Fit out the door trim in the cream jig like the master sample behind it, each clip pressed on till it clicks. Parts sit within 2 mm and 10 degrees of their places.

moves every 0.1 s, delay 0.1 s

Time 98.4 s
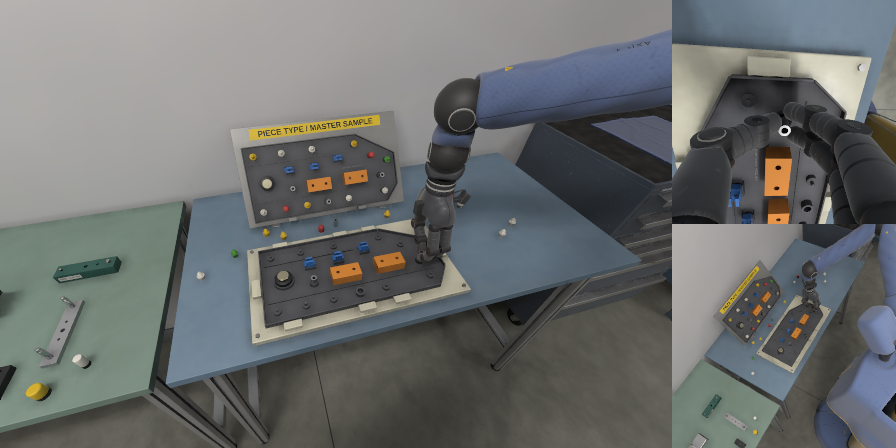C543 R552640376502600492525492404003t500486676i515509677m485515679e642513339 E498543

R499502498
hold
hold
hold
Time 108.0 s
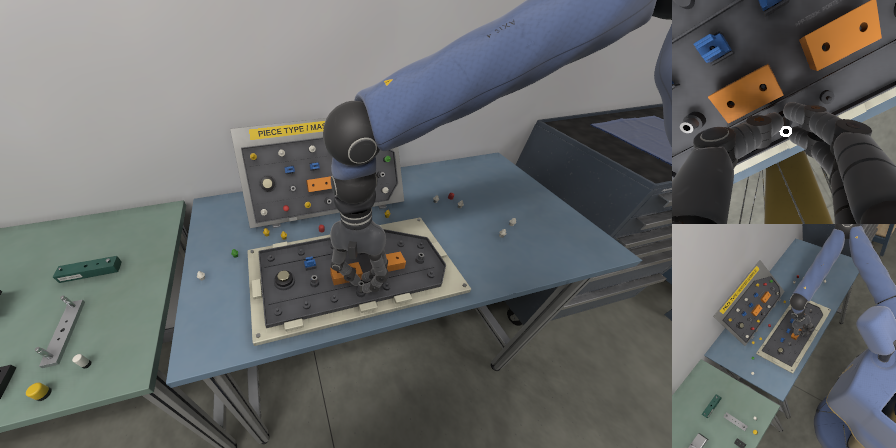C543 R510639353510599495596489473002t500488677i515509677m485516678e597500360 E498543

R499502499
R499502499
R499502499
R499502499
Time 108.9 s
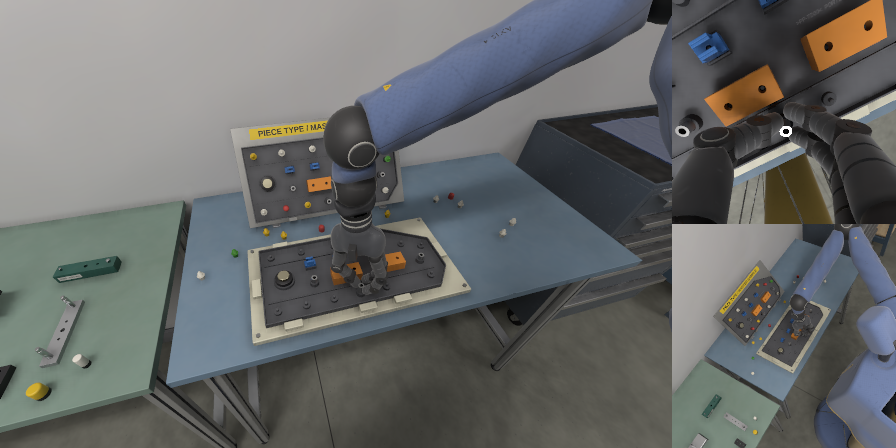C543 R510641353510599495596489473002t500488677i515509677m485516678e596502361 E498543

R499505499t500501500m500499500
R499503499t500499500i500501500m500501500
Rt500497500i500503500m500502500
Rt500496500i500504500m500503500
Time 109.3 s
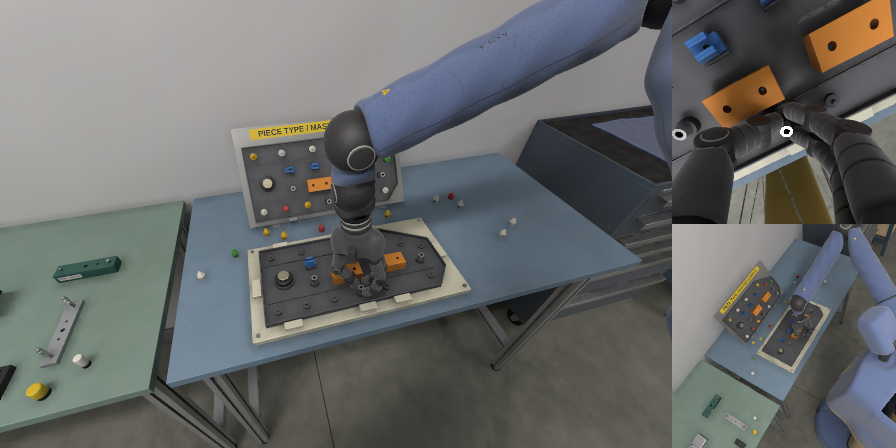C543 R510643353510599495596489473004t500487677i515510677m485518678e596503361 E498543

Rt500495500i500505500m500504500
Rt500492500i500507500m500505499
Rt500492500
R499499499t500492501i500504501m500499500
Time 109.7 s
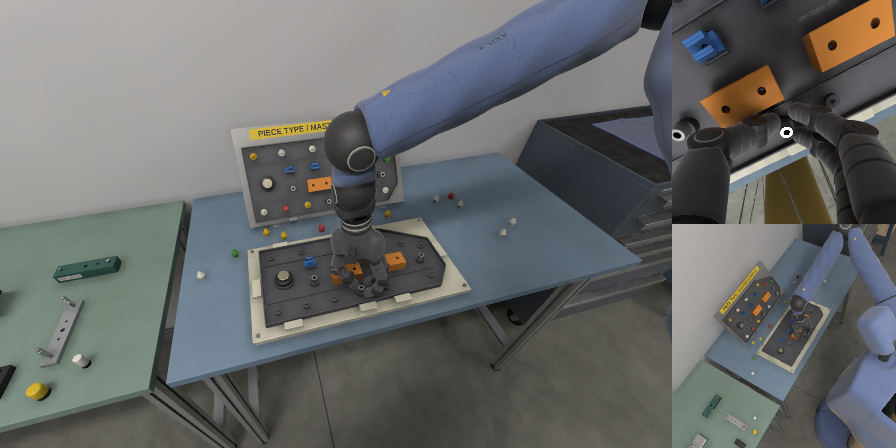C543 R510643353510599495596489473014t500482676i515516677m485523678e596503361 E498543

R499498499t500493501m500496500
R499497500
R499494500t500495502m500497500
R499491500
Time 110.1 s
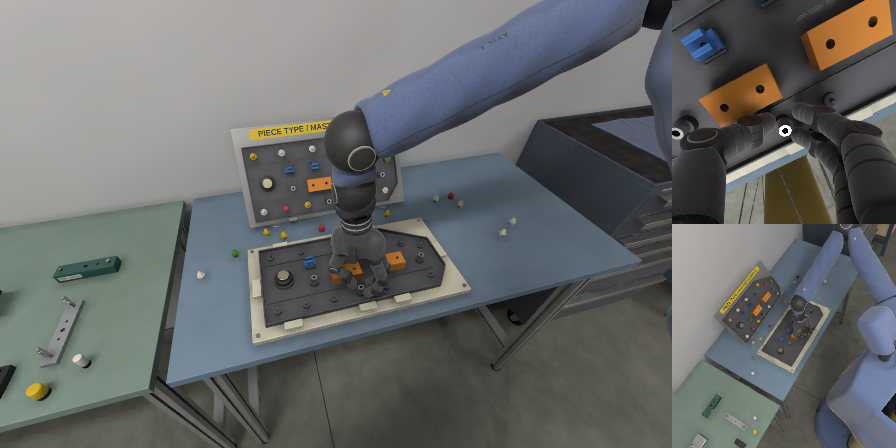C543 R510642353510599495596489473019t500477676i515518678m485519678e596503361 E498543

R499487499t500501501
R499484499t500502500i500502500m500501500
R501482501t500502499
R504482504t500501499e509488491
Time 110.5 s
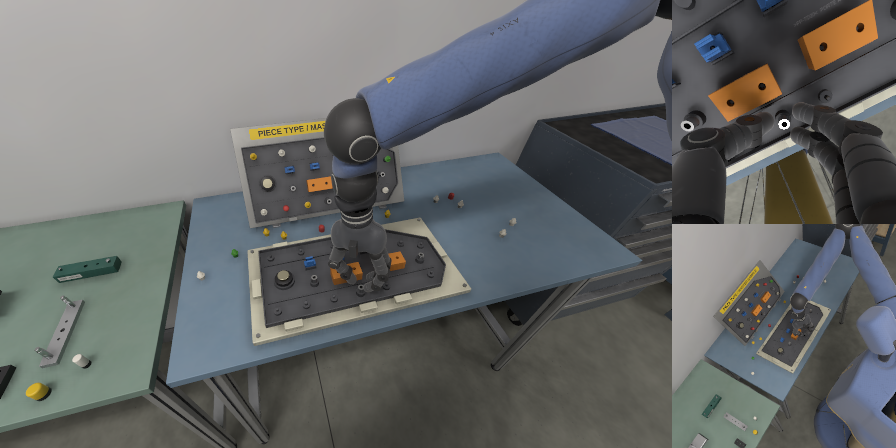C543 R511636353510599496596489473019t500478677i515519678m485519678e598499359 E498543

R510487512m500501500e515492491
R517494520e521500492
R526498530501500500500e529504490
R532499537501500501500e533504487
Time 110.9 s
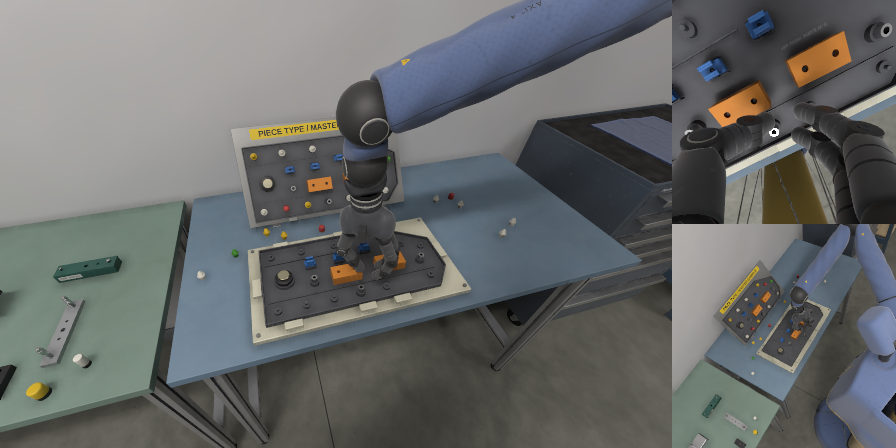C543 R518633362510599496596489473019t500478676i515520678m485520678e606497355 E498543

R536499541
R536499542
R536499542
R535498542e521503490
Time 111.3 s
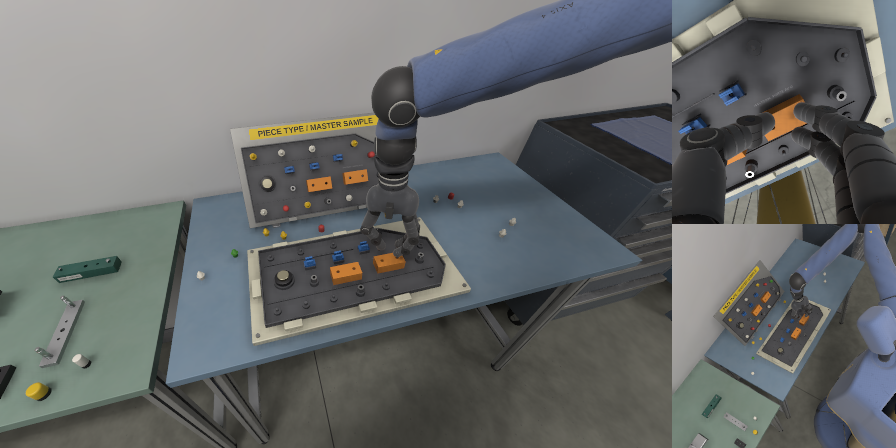C543 R533633379509599495596490473019t500478676i515520678m485520678e618500350 E498543

R536498542502500500500e519503490
R536498542e517505492
R537499542e514506494
R536499542e511505496
